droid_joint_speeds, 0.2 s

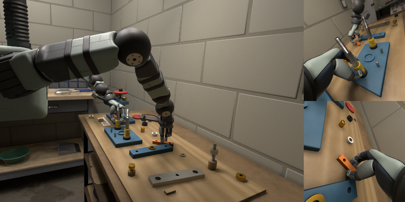R joints 114 30 35 92 10 -8 -69, 569 -142 27, 0 0 -100, 68 73 0, 19, tips 13 23 104, 20 55 105, 5 54 105, -8 34 56. L joints 102 55 60 124 17 8 -62, 430 63 69, -12 -40 -91, -77 61 -17, 23, tips 12 -20 104, 20 -56 105, 5 -55 105, -9 -36 47. Torso joints 737. Base. Camera 146 -787 353, 47 86 -19, 88 -47 6

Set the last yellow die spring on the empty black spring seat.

[0.00, 0.00, 0.00, 0.00, 0.00, 0.00, 0.00, 0.85, 0.000, 0.008, 0.000, 0.000, -0.011, 0.000, 0.000, -0.013, 0.001, 0.000, 0.000, 0.000, 0.00, 0.00, 0.00, 0.00, 0.00, 0.00, 0.00, 0.57, 0.000, 0.029, -0.002, 0.000, -0.036, 0.000, 0.000, -0.041, 0.000, 0.000, 0.005, 0.010, 0.000, 0.000, 0.000, 0.00]
